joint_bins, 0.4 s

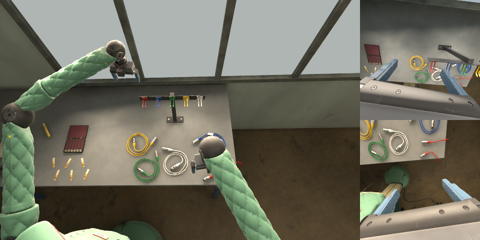R joints 15 115 11 123 126 -99 18, 471 -483 452, -4 -1 -100, 28 -96 0, 110. L joints 117 15 -100 66 -65 98 -129, 895 -24 444, 0 0 -100, 0 -100 0, 110. Torso joints 611. Camera 208 -434 1363, 46 9 -88, 14 -99 -4

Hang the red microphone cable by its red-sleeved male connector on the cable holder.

92 121 135 129 104 143 73 218 128 128 128 129 128 128 128 255 128
